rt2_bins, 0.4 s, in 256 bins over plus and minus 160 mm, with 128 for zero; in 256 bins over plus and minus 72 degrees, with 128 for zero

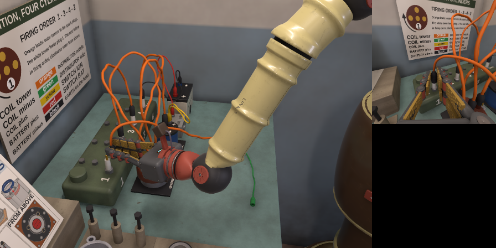R 692 -447 953, 29 -93 -21, -95 -30 1, 16. Base. Camera 969 184 1471, -51 -65 -55, -78 62 0

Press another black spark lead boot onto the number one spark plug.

0 133 112 128 122 126 132 237 128 128 128
